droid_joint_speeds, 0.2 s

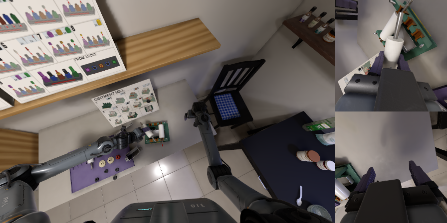R joints 6 -1 -5 86 0 -92 5, 468 -208 117, 0 0 -100, 0 -100 0, 94. L joints 33 58 -85 111 -10 -21 -39, 382 137 153, 40 -52 -75, -45 60 -66, 39. Torso joints 632. Base. Camera 216 -3 939, 36 -2 -93, -6 -100 0

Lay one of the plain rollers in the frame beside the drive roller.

[0.00, 0.00, 0.00, 0.00, 0.00, 0.00, 0.00, 0.00, 0.54, -0.31, -0.21, -0.49, -0.71, 1.06, -0.59, 1.00, 0.001, 0.000, 0.000, 0.00]
